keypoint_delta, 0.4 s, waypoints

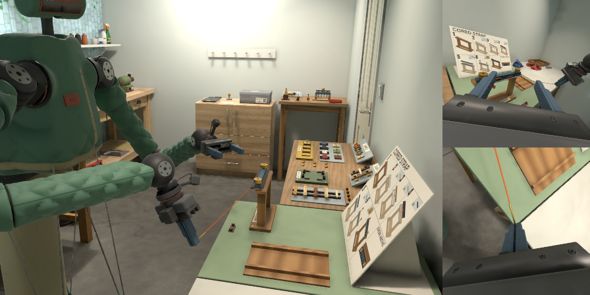R -70 509 905, 43 90 -9, 73 -40 -55, 2. L 35 390 1307, 53 0 -85, -85 0 -53, 80. Base. Camera 597, 0 27 96, 100 -1 0

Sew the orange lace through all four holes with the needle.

R496501493504497498497501503 L500500500 B500500500
